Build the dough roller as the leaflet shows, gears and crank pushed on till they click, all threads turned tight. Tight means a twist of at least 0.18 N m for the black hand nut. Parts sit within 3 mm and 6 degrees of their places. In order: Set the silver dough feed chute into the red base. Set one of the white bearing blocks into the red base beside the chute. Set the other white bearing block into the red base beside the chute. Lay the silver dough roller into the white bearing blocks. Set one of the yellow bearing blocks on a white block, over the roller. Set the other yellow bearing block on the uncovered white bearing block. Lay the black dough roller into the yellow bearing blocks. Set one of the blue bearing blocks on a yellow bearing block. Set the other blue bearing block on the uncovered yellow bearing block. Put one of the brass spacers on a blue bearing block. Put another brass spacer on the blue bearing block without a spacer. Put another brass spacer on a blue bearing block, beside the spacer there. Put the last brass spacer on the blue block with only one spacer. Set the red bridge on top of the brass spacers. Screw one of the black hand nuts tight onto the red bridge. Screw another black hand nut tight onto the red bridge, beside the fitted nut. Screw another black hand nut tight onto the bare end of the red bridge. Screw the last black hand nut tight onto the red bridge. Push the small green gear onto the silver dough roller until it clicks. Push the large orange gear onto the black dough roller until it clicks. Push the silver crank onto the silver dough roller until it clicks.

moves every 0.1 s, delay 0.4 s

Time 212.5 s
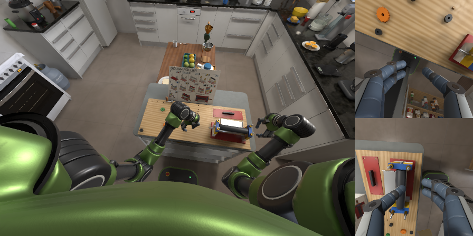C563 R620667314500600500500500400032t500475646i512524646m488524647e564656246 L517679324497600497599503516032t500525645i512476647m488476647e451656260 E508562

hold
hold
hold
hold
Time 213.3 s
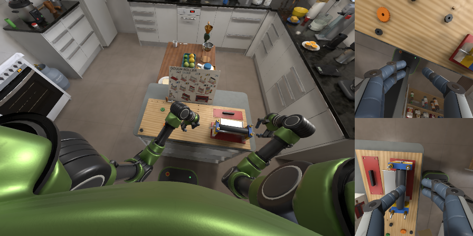C563 R620667314500600500500500400032t500475646i512524646m488524647e565656246 L517679324497600497599503517032t500525645i512476647m488476647e451656260 E508562

R491534553501503499500 L435493511501480500500
R490536555501503500500 L432493511501481500500
R490537556501503500500 L431493511501482501500
R490537557501503500500 L430493511501483500500
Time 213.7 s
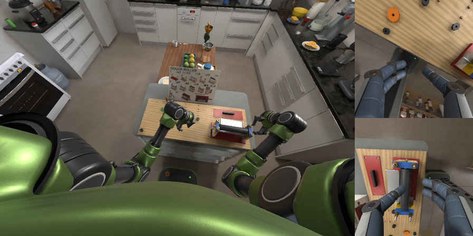C563 R618672322500600499498499400034t500474645i512525646m488525647e565655248 L507678326498600497595502530032t500525645i512476647m488476647e449657257 E508562

R490537557501503499500 L430493511501484501500
R490537557501503499500 L430493511500484501500
R490537556501503500500 L431493511500485501500
R491537556501503500500 L431493512500485501500
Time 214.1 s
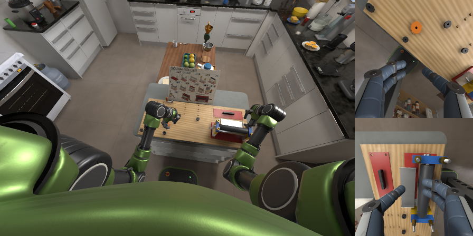C563 R616685341500600499494499400035t500474645i512525646m488525647e567654255 L485675330500600498586501551032t500525645i512476647m488476647e444657249 E508562

R491536555501503500500 L431493512501485501500
R491534551501503499500 L430493512501484501500
R493530538501503499500 L430493512501484501500
R496524523 L430493511501484501500
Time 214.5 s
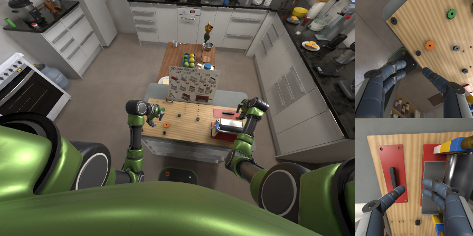C563 R613698361500600499491499400035t500474645i512525646m488525647e570650266 L461673334501600498575501566032t500525645i512476647m488476647e444657246 E508562

R498515509 L430492511501483501500
L430492510500482501500
L432492511500481501500
L436493510500480501500
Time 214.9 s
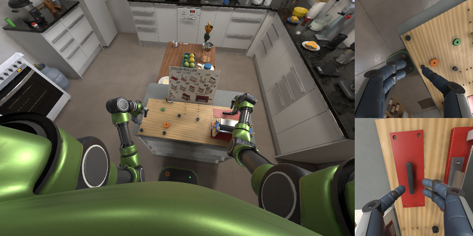C563 R610710377500600499488499401035t500474645i512525646m488525647e573644280 L438671338501600499561501579032t500525645i512476647m488476647e445657250 E508562

L447495509501481501500
L461496506501484501500
L478497503501490501500
hold
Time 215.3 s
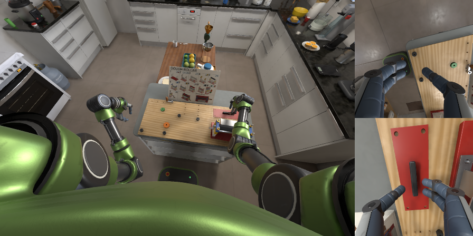C563 R610713378500600500487500401035t500474645i512525646m488525647e574642282 L415669342501600499543500590032t500525645i512476647m488476647e441656258 E508562

L498499499
hold
hold
hold
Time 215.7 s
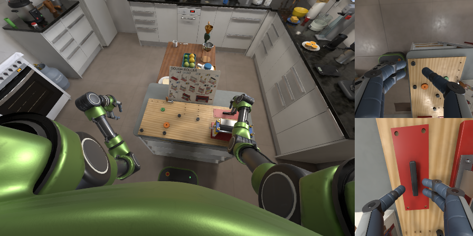C563 R610713378500600500487500401035t500474645i512525646m488525647e574642282 L402667344501600500527500596032t500525645i512476647m488476647e437656263 E508562

hold
hold
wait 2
R501507499
R501515498501501501500
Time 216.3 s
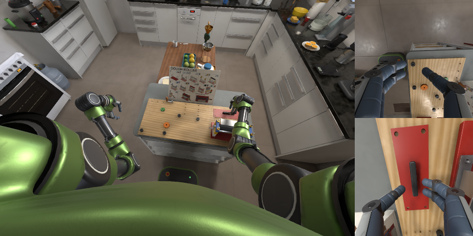C563 R610713378500600500487500401035t500474645i512525646m488525647e574642282 L402668344500600500527500596032t500525645i512476647m488476647e436656264 E508562

R501522498
R501524498
R500522499
R500518499
R500511499
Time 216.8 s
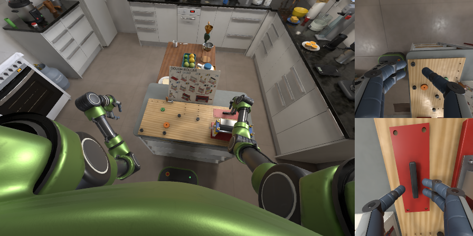C563 R610716378500600500487500401035t500474645i512525646m488525647e574642283 L402667344500600500527500596032t500525645i512476647m488476647e436656264 E508562

hold
hold
hold
Rt500504500i500496500m500495500
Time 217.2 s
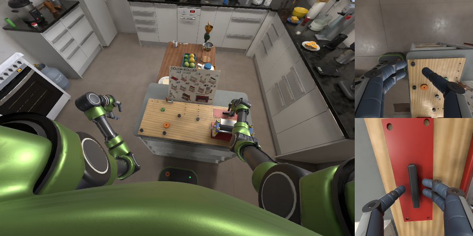C563 R610723378500600500486500401035t500474645i512525646m488525647e575640285 L402667344500600500527500596032t500525645i512476647m488476647e436656263 E508562

R500500499t500505500i500495500
Rt500505500m500494500
Rt500505500i500495500m500494500
Rt500505500i500495500m500494500
Rt500505500i500495500m500494500
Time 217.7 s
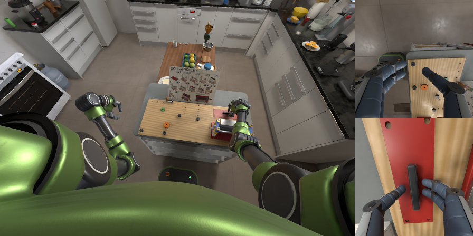C563 R610724378500600501486500401031t500475645i512524646m488523647e576640285 L402667344500600500527500596032t500525645i512476647m488476647e436656264 E508562

Rt500505500i500495500m500494500
Rt500505500i500495500m500499499
Rt500501500i500495500m500500499
Rt500502499i500499500m500497499
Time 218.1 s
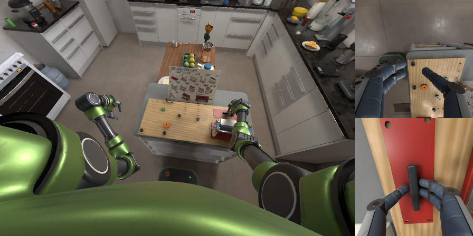C563 R610725378500600500486500401018t500482645i512518647m488516647e576640285 L402668344500600500527500596032t500525645i512476647m488476647e436656263 E508562

Rt500510496i500493497m500490497
R499497498t500518491i500487494m500484494
R499487499t500523488i500483492m500480492
R498473499m500481492
R493456498
R487443494t500521490
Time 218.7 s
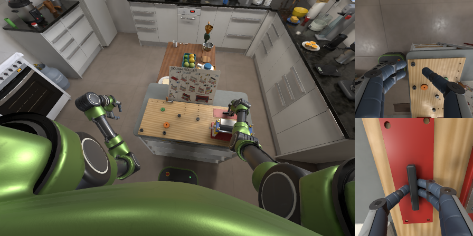C563 R610725378500600500486500401012t500485646i512514647m488514647e576640285 L402668344500600500527500596032t500525645i512476647m488476647e436656264 E508562

R483436487500501500500i500483492
R483434478
R483438468499502500500
R484442460
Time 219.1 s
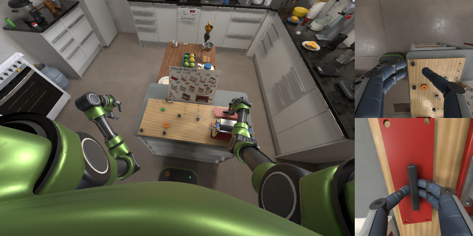C563 R609718378500600501486500401010t500486644i512514646m488513647e574642282 L402667344500600500527500596032t500525645i512476647m488476647e436656263 E508562

R486448453
R488453447500501500500
R491461441
R493470436500501500500
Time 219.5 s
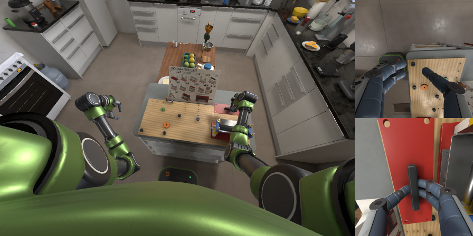C563 R604696372500600501485501401010t500486644i512514646m488513647e570647274 L402668344500600500527500596032t500525645i512476647m488476647e436656263 E508562

R497483434499501500500
R501496437
R503509452499501500500
R503516470
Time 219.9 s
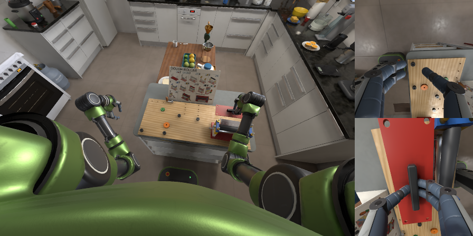C563 R600680355500600501484501401010t500487644i512514646m488513647e565652262 L402668344500600500527500596032t500525645i512476647m488476647e436656263 E508562

R501514486
hold
hold
hold
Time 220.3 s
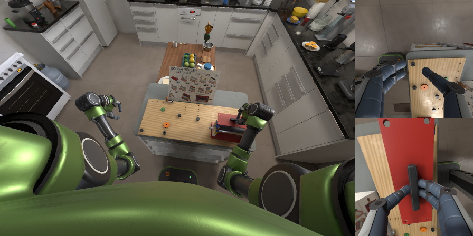C563 R599677335501600501483501402010t500487644i512514646m488513647e560656247 L402667344500600500527500596032t500525645i512476647m488476647e436656264 E508562

hold
hold
hold
hold
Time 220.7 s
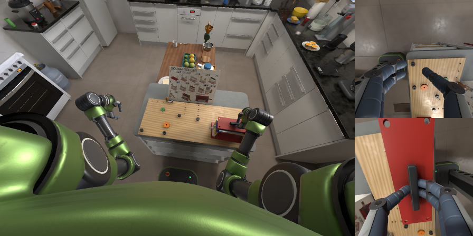C563 R599681332500600500482501402010t500487644i512514646m488513647e558656243 L402668344500600500527500596032t500525645i512476647m488476647e436656264 E508562

hold
hold
hold
hold
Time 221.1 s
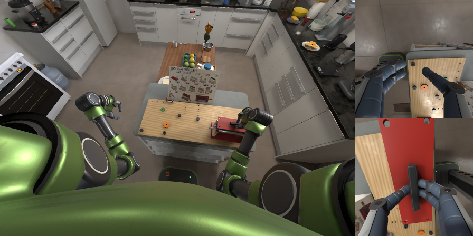C563 R599681332500600500482500402010t500487644i512514646m488513647e558657243 L402667344500600500527500596032t500525645i512476647m488476647e436656264 E508562

R501499499498500502500
R502500500496500503500
R503501500495500503500t500520490i500482491m500480491
R502502500495500503500
R502503499
R501504499
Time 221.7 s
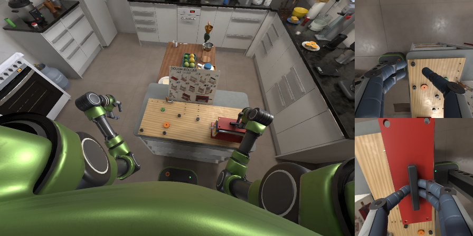C563 R600681332499600499482499402010t500487644i512514646m488513647e558656243 L402667344500600500527500596032t500525645i512476647m488476647e436656264 E508562

R500505498
R499506498
R499505498
hold
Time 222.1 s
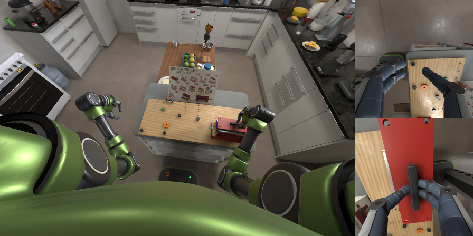C563 R600682332496600494482493402010t500486644i512513646m488513647e560656247 L402668344500600500527500596032t500525645i512476647m488476647e436656264 E508562

hold
hold
hold
R500501499
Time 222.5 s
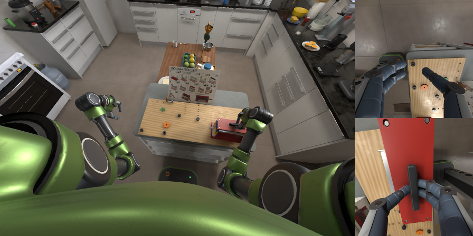C563 R600685332496600494482493402010t500486644i512513646m488513647e560656246 L402667344500600500527500596032t500525645i512476647m488476647e436656264 E508562

R500505499
R500507499
R500507499
R500506499
R500506499
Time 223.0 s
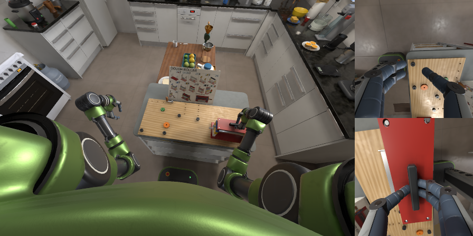C563 R600685332496600494482494402010t500486644i512513646m488513647e560656246 L402668344500600500527500596032t500525645i512476647m488476647e436656264 E508562

Rt500519491
hold
hold
hold
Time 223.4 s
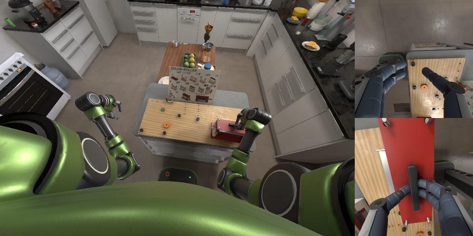C563 R600688332496600494482494402010t500487644i512514646m488513647e559656246 L402668344500600500527500596032t500525645i512476647m488476647e436656264 E508562

R501503498
R501502498
R501501498
R500501498
hold
R499502498
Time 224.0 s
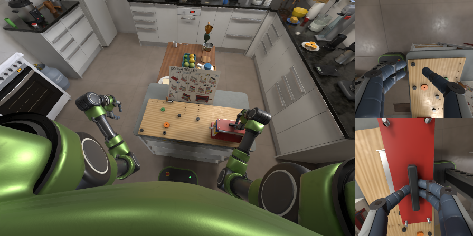C563 R601688332496600494482494402010t500487644i512514646m488513647e560656246 L402668345500600500527500596032t500525645i512476647m488476647e437656264 E508562

R499502499
hold
R500502500
R501502500
R501502499
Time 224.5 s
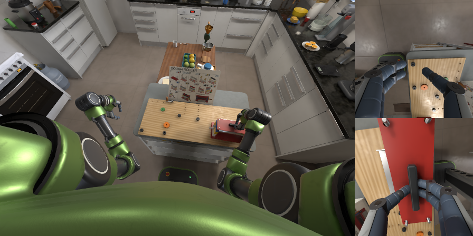C563 R600688332496600494482494402010t500487644i512513646m488513647e559656246 L402668345500600500527500596032t500525645i512476647m488476647e436656264 E508562

hold
R501503498
R500504499
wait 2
R501503498
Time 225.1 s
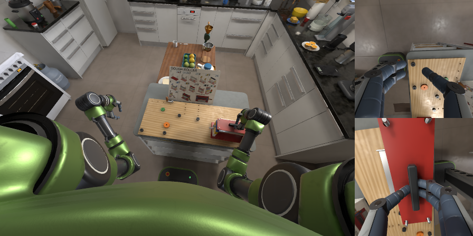C563 R601688332496600494482494402010t500487644i512514646m488513647e560656246 L402668345500600500527500596032t500525645i512476647m488476647e437656264 E508562

R502502498
R501501498
R500501497
R498501497
R498502498
R498501499
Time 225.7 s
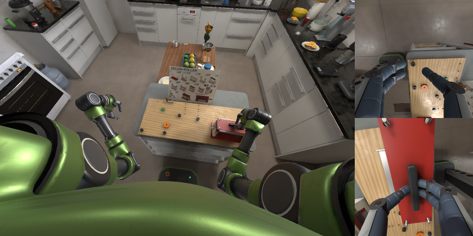C563 R601688332496600494482494402010t500487644i512514646m488513647e560656246 L402668345500600500527500596032t500525645i512476647m488476647e437656264 E508562

R499499501
R501498501
hold
R503498499t500519492i500481491
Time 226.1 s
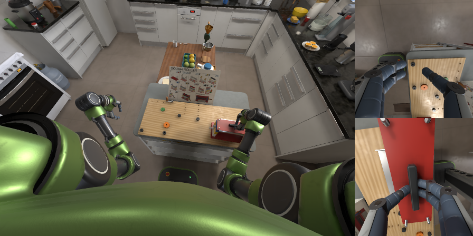C563 R600688331496600494482493402010t500486644i512513646m488513647e559656245 L402667344500600500527500596032t500525645i512476647m488476647e436656264 E508562

hold
R501500498
R500501499
R499501499
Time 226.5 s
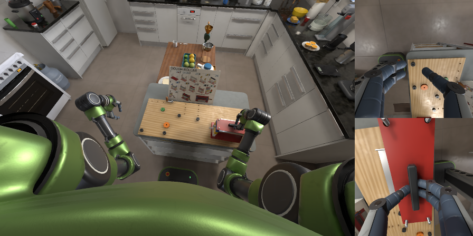C563 R600688332496600494482493402010t500486644i512514646m488513647e559656245 L402667344500600500527500596032t500525645i512476647m488476647e436656264 E508562

hold
hold
R500500499t500512496i500489496m500487495 L511504502500505500500t500504501i500496500m500496500
Rt500502499i500498499m500498499 L523510506500510500500t500504501
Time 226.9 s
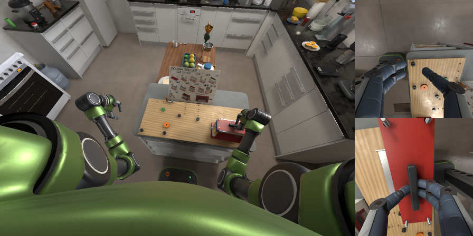C563 R600689332496600494482494402010t500486645i512513646m488513647e559656245 L402668344500600500527500596032t500525645i512476647m488476647e436656264 E508562

Rt500499500i500501500m500501500 L539517511500515500500t500503500i500497500
R500499499t500498500i500502500m500502500 L550521514500517500500
R500493499t500497500i500503500m500503500 L558524516500517500500
R502485498t500494500i500506500m500507500 L561526516500516500500
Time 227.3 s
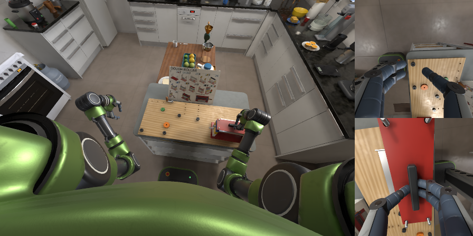C563 R600689332496600494482494402010t500486645i512514646m488513647e559656245 L402668345500600500528500596034t500526645i512475647m488475647e437656264 E508562

R507474493501497499500t500493500i500506500m500507499 L561527516500515499500
R514467486502495499500 L561527517501514499500
R524463477503493499500 L561526517501514499500
R533464470503492499500m500501500 L561526517501513500500
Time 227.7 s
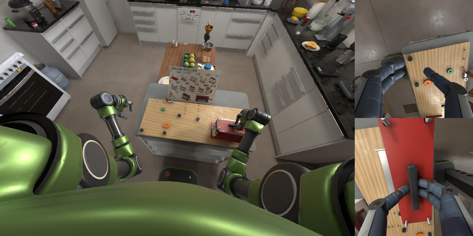C563 R600688332496600494482494402016t500483645i512516646m488516647e559656245 L418674349500600500545500589040t500529646i512472647m488472647e440656262 E508562

R538469466503491499500i500501500 L561526517501513500500
R537475466502491498500 L561526517501513499500
R531481472502492498500 L561526517501513499500
R523486479502493498500 L561527517500513499500
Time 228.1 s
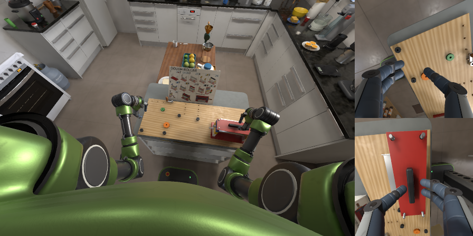C563 R604678328498600496487496401028t500477645i512522646m488522646e561656246 L439684355500600500560500580040t500529645i512472647m488472647e443656261 E508562

R513491488 L560527517500514499500
R505496494500498500500 L560526517500515499500
L560526517501515499500
L560526517501516499500
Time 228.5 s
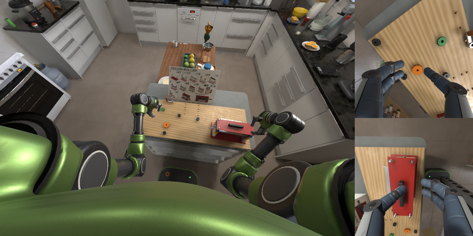C563 R616669318500600499497499400029t500476645i512523646m488523646e564656247 L459693362500600500572500570040t500529645i512472647m488472647e445656265 E508562

L559525517501517499500
R499499499 L554524515501518499500
L540523511500515499500
L524521506500510499500
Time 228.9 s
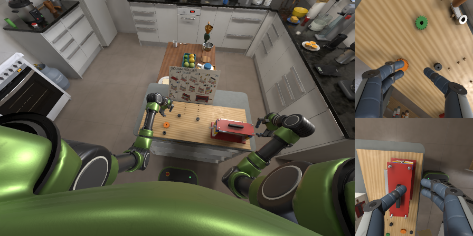C563 R620667315500600500501500400029t500476645i512523646m488523646e566655247 L480703368500600499582501557040t500529645i512472647m488472647e449654273 E508562

L510514503500505499500
hold
L499500499501501500500
hold
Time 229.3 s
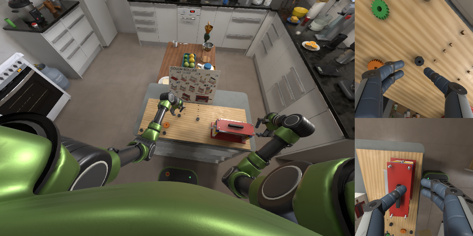C563 R620667315500600500501500400029t500476645i512523646m488523646e565655247 L499712373500600500592500539040t500529645i512472647m488472647e455650284 E508562

hold
hold
hold
hold
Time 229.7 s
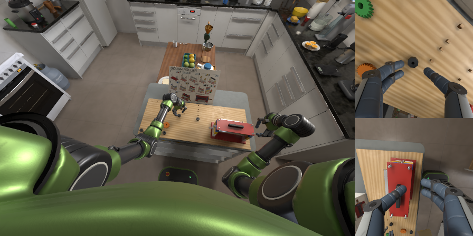C563 R620667315500600500501500400029t500476645i512523646m488523646e565655247 L502715374500600500594500535040t500529645i512472647m488472647e457649287 E508562

R498499499
hold
R498499499
hold
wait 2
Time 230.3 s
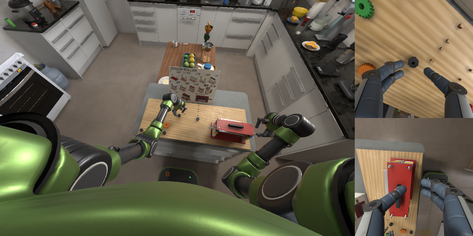C563 R620667315500600500501500400029t500476645i512523646m488523646e565655247 L502715374500600500594500534040t500529645i512472647m488472647e457649286 E508562

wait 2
L499511500
L500522501
L500529501
L499527500
L499517500
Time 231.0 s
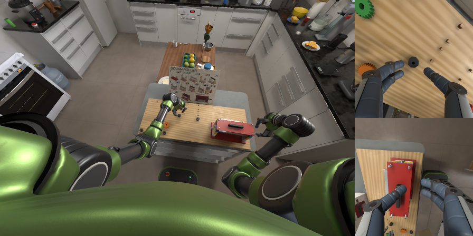C563 R620667315500600500501500400029t500476645i512523646m488523646e565656247 L502715374500600500594500534040t500529645i512472647m488472647e457649286 E508562

L499508499
hold
hold
L499500499t500496500i500505500m500505500
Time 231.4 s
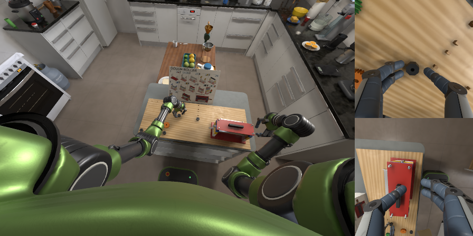C563 R620667315500600500501500400029t500476645i512523646m488523646e565656247 L502724374500600500594500534040t500529645i512472647m488472647e458648288 E508562

Lt500495500i500506500m500506500
Lt500495500m500506500
L499500499t500495500i500506500m500506500
Lt500495500i500506500m500506500
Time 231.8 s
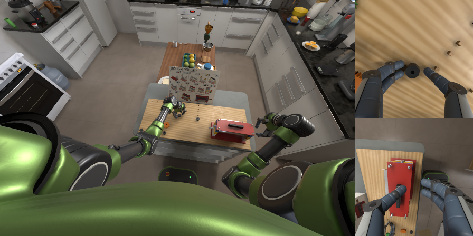C563 R620667315500600500501500400029t500476645i512523646m488523646e565656247 L502725374500600500594500534040t500529645i512472647m488472647e458648289 E508562

Lt500495500i500506500m500506500
Lt500499500i500506500m500503500
Lt500501500i500506500m500501499
Lt500496499i500502499m500505498
